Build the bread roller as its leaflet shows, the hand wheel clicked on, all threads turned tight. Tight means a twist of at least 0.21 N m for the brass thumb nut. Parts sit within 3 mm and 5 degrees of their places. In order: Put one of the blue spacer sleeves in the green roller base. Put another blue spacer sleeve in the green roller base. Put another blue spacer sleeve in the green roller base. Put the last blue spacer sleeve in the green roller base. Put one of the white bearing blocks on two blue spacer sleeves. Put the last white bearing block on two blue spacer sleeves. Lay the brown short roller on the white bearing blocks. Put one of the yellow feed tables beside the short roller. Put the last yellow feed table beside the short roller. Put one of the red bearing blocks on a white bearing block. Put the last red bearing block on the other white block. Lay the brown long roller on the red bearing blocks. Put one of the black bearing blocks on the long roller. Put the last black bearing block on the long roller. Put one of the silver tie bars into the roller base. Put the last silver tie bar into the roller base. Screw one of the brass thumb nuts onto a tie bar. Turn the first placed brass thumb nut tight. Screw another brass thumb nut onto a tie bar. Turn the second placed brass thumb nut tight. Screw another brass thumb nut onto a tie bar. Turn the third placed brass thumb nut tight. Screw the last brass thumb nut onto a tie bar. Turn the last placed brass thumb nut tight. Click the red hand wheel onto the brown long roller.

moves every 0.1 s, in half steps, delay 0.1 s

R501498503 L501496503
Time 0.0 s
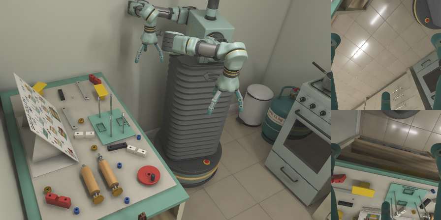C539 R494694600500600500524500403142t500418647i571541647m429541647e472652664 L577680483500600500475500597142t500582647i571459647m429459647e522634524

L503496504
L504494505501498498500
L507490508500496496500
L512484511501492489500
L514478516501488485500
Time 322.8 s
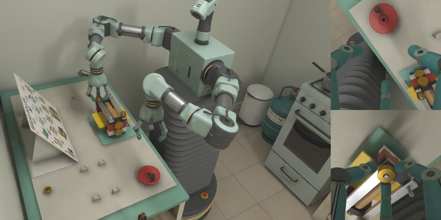C539 R437720532500600501559499581033t500475647i521512647m479513647e434654601 L503700453500600500413500451078t500547646i540476647m459477647e559653412

R502496501500372500500
R504498502501372498500
R504498502501372498500
R502498501501370498500
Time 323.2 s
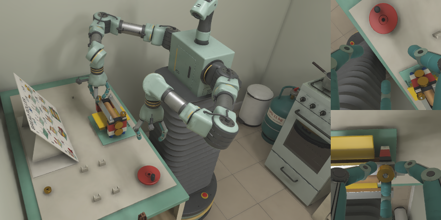C539 R437720532499600501483498599033t500475647i521512647m479513647e435650601 L503700453500600500413500451078t500547646i540476647m459477647e559653412

R501496503501370498500
R501496503501372498500
R502496501501372498500
R502498501501372498500
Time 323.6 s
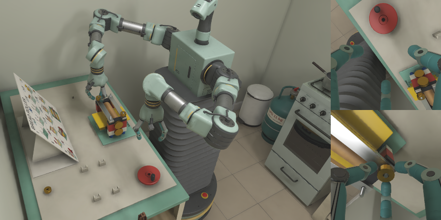C539 R437720532499600501418498557033t500475647i521512647m479513647e435646601 L503700453500600500413500451078t500547646i540476647m459477647e559653412

R502498501501370498500
R501498503501370498500
R501496503501372498500
R501498503501372498500
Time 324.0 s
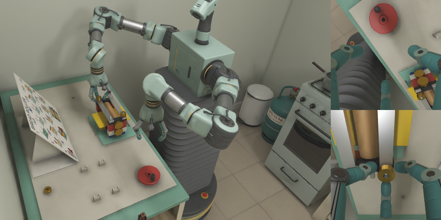C539 R437720532499600501402499480033t500475647i521512647m479513647e436643600 L503700453500600500413500451078t500547646i540476647m459477647e559653412

R502498501501372498500
R502498501501378498500
R502496501501416498500
R502496501500458500500
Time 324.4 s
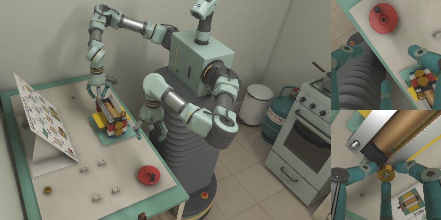C539 R437720532499600501447500415033t500475647i521512647m479513647e436640599 L503700453500600500413500451078t500547646i540476647m459477647e559653412

R501498503500488500500
hold
hold
R502498501500504500500t500505500i496498500m504497500
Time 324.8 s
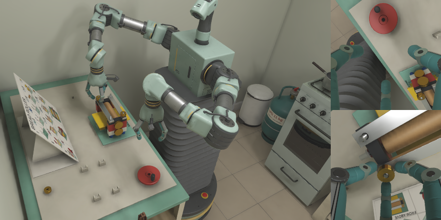C539 R437720532499600501452501412033t500475647i521512647m479513647e436640599 L503700453500600500413500451078t500547646i540476647m459477647e559653412

R502498501500512500500
R502498501500530500500t500506500i496498500m505497500
R502498501499552502500t500506500i496497500m505497500
R501498503499582502500t500501500i499500500m502499500
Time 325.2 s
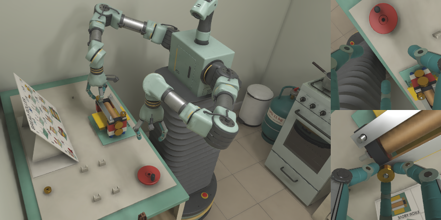C539 R437720532500600501442501418025t500480647i518510647m483510647e436641599 L503700453500600500413500451078t500547646i540476647m459477647e559653412

R503498504499606502500t500505497i494497497m505496497
R504498502499622502500t500509495i489494494m510493494
R502498501499628502500t500512494i485492492m513490492
R502498501499630502500
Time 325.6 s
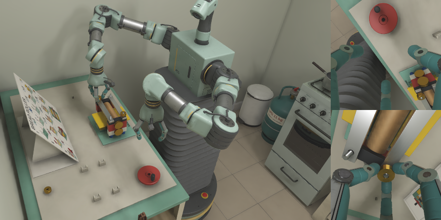C539 R437720532499600501405500470022t500482646i517510646m485510646e436643600 L503700453500600500413500451078t500547646i540476647m459477647e559653412

R502496501499630502500i487493493m512490493
R502496501498630504500
R502496501498630504500
R502496501498630504500
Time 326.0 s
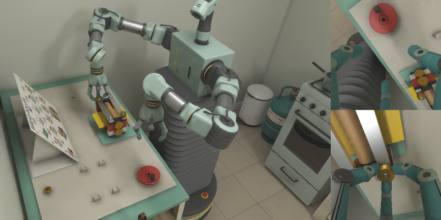C539 R437720532499600501412499548021t500482646i517510646m485510646e435647600 L503700453500600500413500451078t500547646i540476647m459477647e559653412

R502496501499630502500
R502496501499630502500
R502496501499630502500
R501496503499630502500
